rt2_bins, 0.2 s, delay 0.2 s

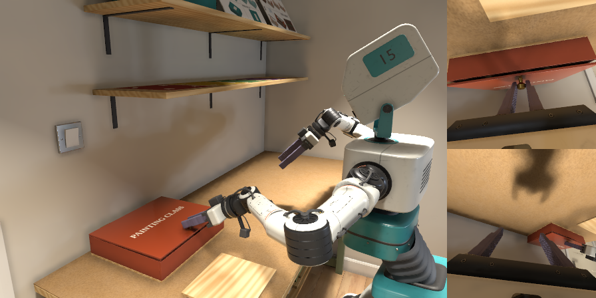R 443 -44 218, 60 37 -71, -52 85 0, 100. L 523 421 105, 86 15 -48, -17 99 0, 24. Base. Camera -179 1092 596, 62 -75 -25, -77 -63 -1

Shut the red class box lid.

0 128 128 128 128 128 128 56 127 128 127 127 126 129 220 128 128 128
